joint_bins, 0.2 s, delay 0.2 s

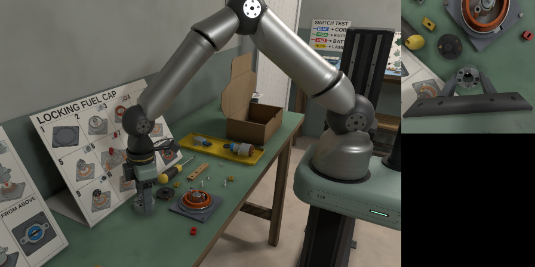R joints 68 44 24 97 -24 44 2, 387 -425 831, 0 0 -100, 57 82 0, 53. Torso joints 487. Base. Camera 915 37 1327, -80 -44 -40, -49 87 1

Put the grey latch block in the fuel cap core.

131 124 132 129 128 132 128 98 128 128 128 128
